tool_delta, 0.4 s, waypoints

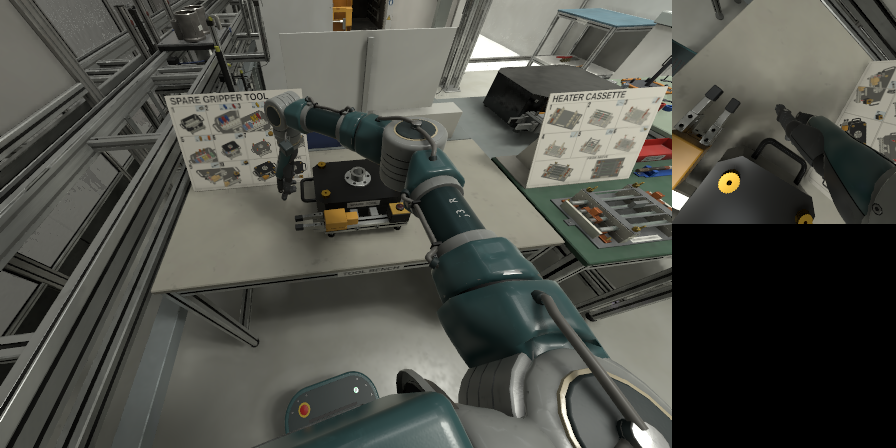R -95 471 515, 55 83 7, -82 56 -11, 0, tips 65 95 79, 23 80 105, 5 85 111, -13 79 106, -32 69 91. Base. Head -17 52. Camera 1418, 0 79 61, 100 0 0

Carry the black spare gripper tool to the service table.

R500524538500500500500i500500500m500501501l500500500 B501500500
